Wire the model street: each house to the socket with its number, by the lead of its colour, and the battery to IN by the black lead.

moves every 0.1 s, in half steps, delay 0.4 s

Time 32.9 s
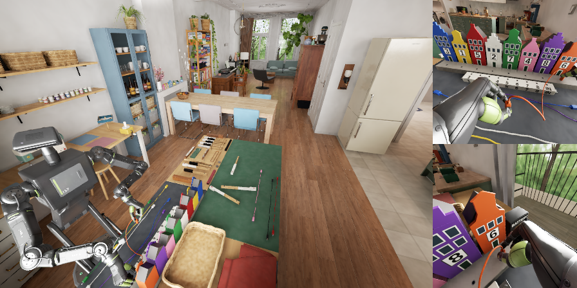C531 R398754363557579520529503404001t515535625i516557626m506544574r490540566l479539560e287718369 L372748438507579439401500488001t515463624i516440626m507455563r490457556l478458550e346722541

R493508501t500509498m500500497r500500497l501500497
Ri501493498m500500497r500500497
Rm500500497l501501497
Rm500500497r500500497
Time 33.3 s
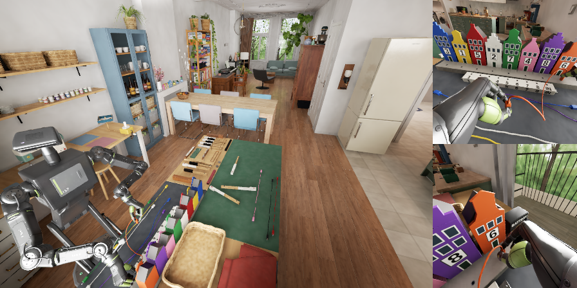C531 R398755363558579520529503404000t516536624i516555625m506544572r490540564l479539559e287718369 L372748438507579439401500488001t515463624i516440626m507455563r490457556l478458550e346722540

hold
Rm500500497r499501498l500501498
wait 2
Rr500501500
R494510499m500500502r500501501l500500501
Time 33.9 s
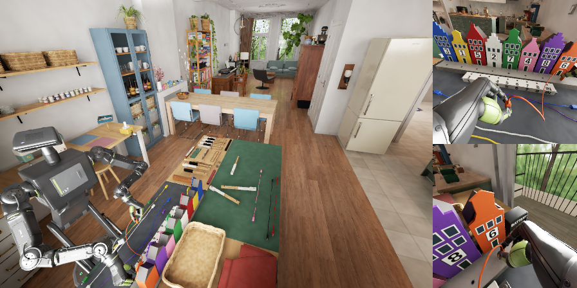C531 R397755363558579520529503404000t516536625i517555626m506544567r490540559l479540554e286718369 L372748438507579439401500488001t515463624i516440626m507455563r490457556l478458550e346722540

R493516498r500500502
R492522499m500500503l500500502
R490528500 Lt502487496i501512496
R490532500
R490536500t497509497r500500501
R490542500t498509497e497506502
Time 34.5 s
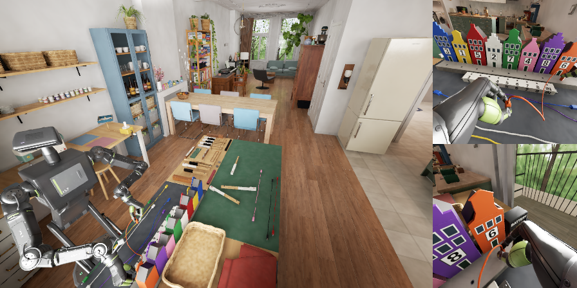C531 R397755363558579520529503404000t517536625i517555626m507544567r490541560l479540554e286718369 L372748438507579439401500488001t515463624i516440626m507455563r490457556l478458550e346722540

hold
R492534499
R502498499t499511497i501488496
R502480499t500513496i501488495m500500499r500500499 Lt502489496
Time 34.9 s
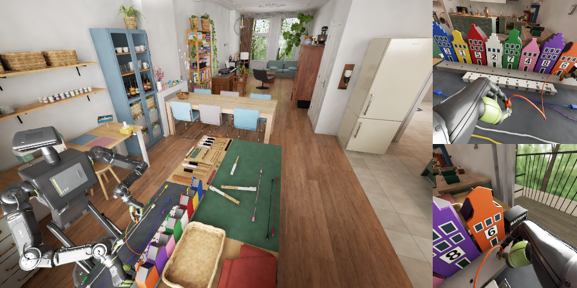C531 R397756363560578520529502404000t518535625i517556626m506544569r490541561l478540555e285719369 L371748439507579439401500488001t515463624i516440626m507455563r490457556l478458550e346722540

R504472499t501515495i502487495l500500499
R504468499t502517495i502486495m500500498r500501498
R500472500t504518495i502485495m500500497r500501498l500500498
Rt506519494i503484494r500501498l501501498
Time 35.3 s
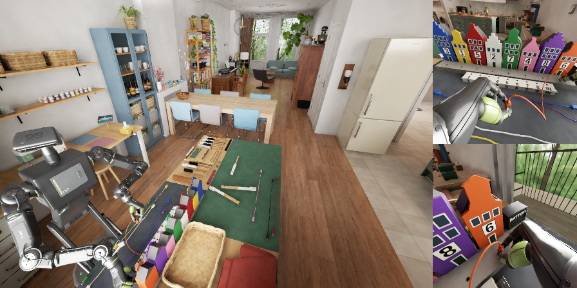C531 R396759363557579520529504404002t516534625i516557626m507544569r490541561l478540555e285719369 L372748438507579439401500488001t515463624i516440626m507455563r490457556l478458550e346722540

Rm500501498r500501498
Rt504512496i502489496m500501498r500501498l500501498
Rm500501498r499501498
Rm500500498
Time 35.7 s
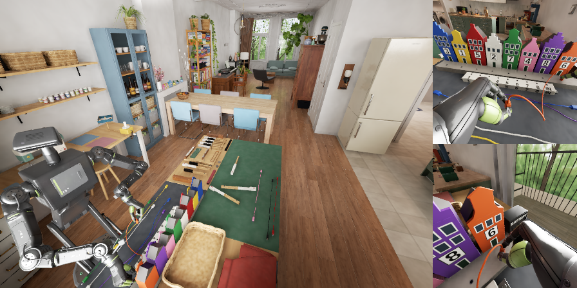C531 R397756363557580520528503404001t515535625i516557626m507544566r490542559l478541554e286718369 L372748438507579439401500488001t516463624i516440626m507455563r490457556l478458550e346722541

hold
R497492500
hold
Lt501488496
hold
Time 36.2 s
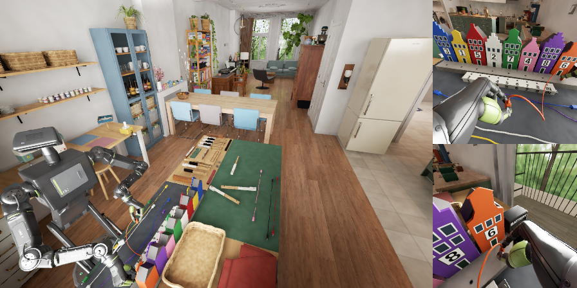C531 R397756363557580520529503404002t516534625i516557626m507545563r490543556l478542551e286718368 L372748438507579439401500488001t516463624i516440626m507455563r490457556l478458550e346722541

hold
Rt502506498i501494498
Rt499500500i500500501
Rt499498500i500502500
